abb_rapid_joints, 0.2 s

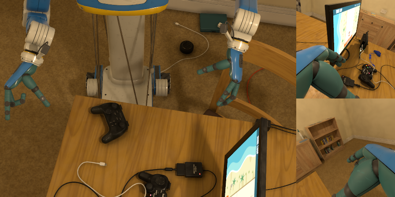R joints -8 16 -5 144 -15 -78 99, 495 -268 329, 78 32 -54, 36 -93 -2, 71, tips 15 -12 123, 16 105 124, 6 43 76. L joints -27 36 21 143 56 -64 66, 398 275 303, 28 -74 -61, -85 -49 19, 96, tips 15 12 123, 21 -105 124, 4 -106 125. Torso joints 710. Camera 1138 50 1492, -51 2 -86, 1 100 2
T_ROB_R: MoveAbsJ [-8.1,16.1,-5.2,143.5,-14.9,-77.6,98.6], vmax, fine, tool0;
T_ROB_R: g_MoveTo 71.5;
T_ROB_R: Set_thumb [15.1,-12.3,123.0];
T_ROB_R: Set_index [15.6,105.1,123.9];
T_ROB_R: Set_middle [6.3,43.2,76.3];
T_ROB_L: MoveAbsJ [-26.5,36.4,20.5,142.5,56.5,-63.9,65.5], vmax, fine, tool0;
T_ROB_L: g_MoveTo 96.0;
T_ROB_L: Set_thumb [15.2,11.8,123.2];
T_ROB_L: Set_index [21.2,-105.3,124.4];
T_ROB_L: Set_middle [4.1,-106.1,125.3];
Set_torso [710.4];

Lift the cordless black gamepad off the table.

T_ROB_R: MoveAbsJ [-7.5,16.2,-7.0,142.7,-15.8,-77.7,97.7], vmax, fine, tool0;
T_ROB_R: g_MoveTo 52.7;
T_ROB_R: Set_thumb [15.2,-0.3,125.0];
T_ROB_R: Set_index [15.6,89.3,123.9];
T_ROB_R: Set_middle [6.0,44.0,74.3];
T_ROB_L: MoveAbsJ [-23.9,37.9,17.0,141.4,54.2,-65.1,65.1], vmax, fine, tool0;
T_ROB_L: g_MoveTo 91.8;
T_ROB_L: Set_thumb [15.2,0.8,126.1];
T_ROB_L: Set_index [21.2,-98.3,126.4];
T_ROB_L: Set_middle [4.1,-102.1,126.3];
